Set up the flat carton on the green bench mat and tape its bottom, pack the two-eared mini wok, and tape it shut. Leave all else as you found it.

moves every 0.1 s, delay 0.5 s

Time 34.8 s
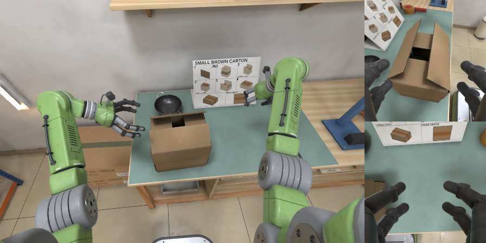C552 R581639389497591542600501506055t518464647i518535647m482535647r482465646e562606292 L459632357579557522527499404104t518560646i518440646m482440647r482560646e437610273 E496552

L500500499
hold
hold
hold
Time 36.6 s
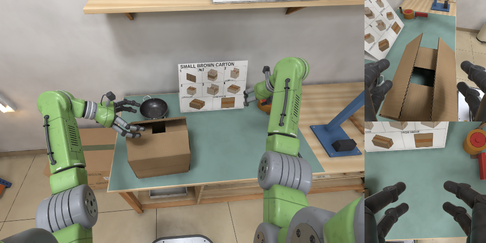C552 R581639390497591542600501506055t518464647i518535647m482535647r482465646e563606293 L459632358579557522527500404104t518560646i518440646m482440647r482560646e438610273 E496552

B518437504
B517442503
B515447502
B513453502
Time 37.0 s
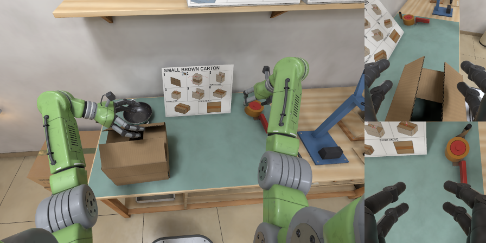C552 R581639390497591542600501506055t518464647i518535647m482535647r482465646e562606293 L459632358579557522527500404104t518560646i518440646m482440647r482560646e438610273 E496552

B511459503
B509467502
B507476501
B505485501
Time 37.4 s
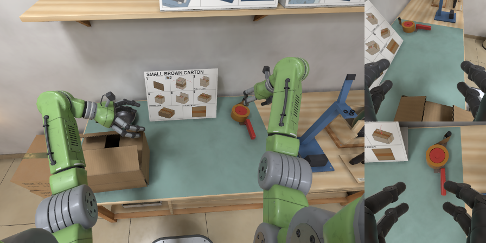C552 R581639390497591542600501506055t518464647i518535647m482535647r482465646e561606293 L458632357579557522527500404104t518560646i518440646m482440647r482560646e437610273 E496552

B502493501
hold
hold
hold
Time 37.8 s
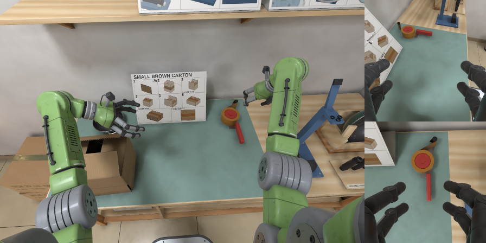C552 R580640389497591542600501506055t518464647i518535647m482535647r482465646e561606292 L458632357579557522527500404104t518560646i518440646m482440647r482560646e436610272 E496552

hold
hold
hold
hold
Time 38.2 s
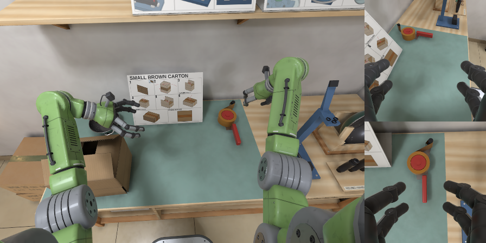C552 R580639389497591542600501506055t518464647i518535647m482535647r482465646e561606292 L458632357579557522527500404104t518560646i518440646m482440647r482560646e437610272 E496552

hold
hold
R498524499
R498550500
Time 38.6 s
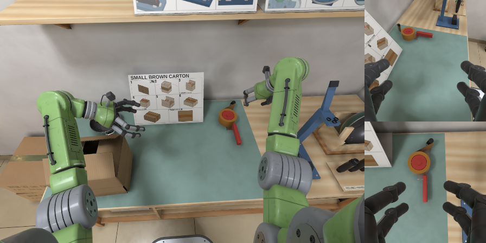C552 R581639390497591542600501506055t518464647i518535647m482535647r482465646e562606293 L459632358579557522527500404104t518560646i518440646m482440647r482560646e438610273 E496552

R498566499
R499564500
R498564499501501499500
R497563499
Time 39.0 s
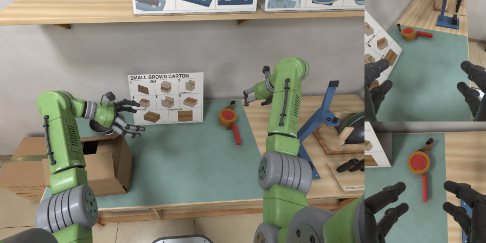C552 R581639390497591542600501506055t518464647i518535647m482535647r482465646e562606293 L459632357579557522527500404104t518560646i518440646m482440647r482560646e438610273 E496552

R497563498
R498560499
R499538499
R500514499
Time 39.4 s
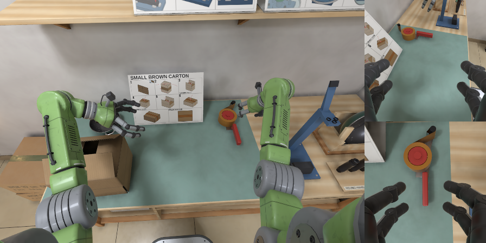C552 R580662390496591541600501506055t518464647i518535647m482536647r482465646e561615290 L459632358579557522527500404104t518560646i518440646m482440647r482560646e438610273 E496552

hold
hold
hold
hold
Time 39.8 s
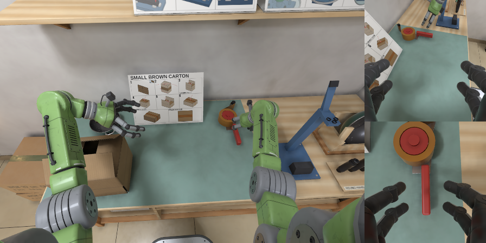C552 R579688390497591542600500506055t518464647i518535647m482536647r482465646e561623290 L459632358579557522527500404104t518560646i518440646m482440647r482560646e438610273 E496552

hold
R501500499
hold
hold
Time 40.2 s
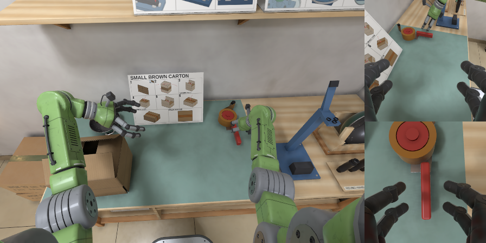C552 R579692390498591542600500505055t518464647i518535647m482536647r482465646e560624290 L459632357579557522527500404104t518560646i518440646m482440647r482560646e438610273 E496552

hold
R499511506t500505500i500495500m500495500r500505500
R499523513
R499527515t500505500m500495500
R499524513t500507499i500489498m500490498r500510498
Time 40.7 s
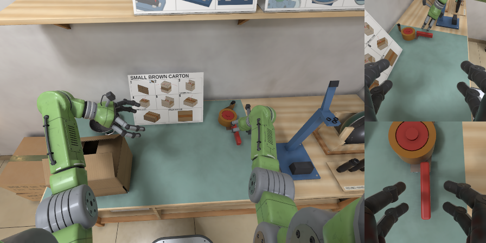C552 R579692390498591542600500505055t518464647i518535647m482536647r482465646e561624290 L459632357579557522527500404104t518560646i518440646m482440647r482560646e438610273 E496552

R499521509t500501500i500499500m500499500r500501500
R499518507
R499516506
R499515506
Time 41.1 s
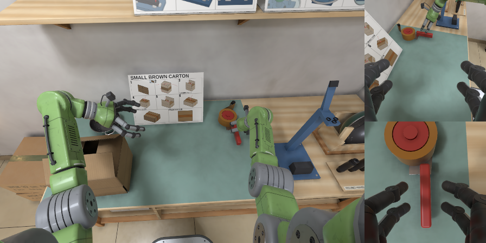C552 R579698394498591542600500505048t518468647i518532647m482532647r482468647e561624294 L459632358579557522527500404104t518560646i518440646m482440647r482560646e438610273 E496552

R499509504
R500503501
hold
hold
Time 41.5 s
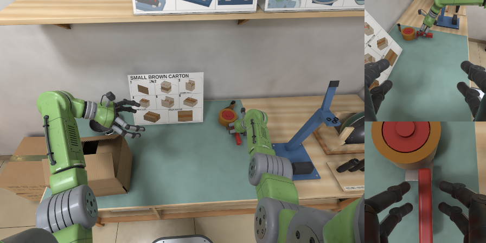C552 R579707398498591542600500505043t518471647i518529647m482529646r482471646e563622300 L459632357579557522527500404104t518560646i518440646m482440647r482560646e438610273 E496552

hold
hold
hold
R499498498
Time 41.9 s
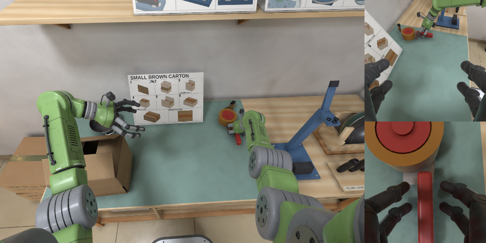C552 R579711399498591542600500505044t518470647i518530647m482530647r482470646e563621305 L459632357579557522527500404104t518560646i518440646m482440647r482560646e438610273 E496552

hold
hold
hold
Rt500503500i500497500m500497500r500503500
Rt500505500i500495500m500495500r500505500
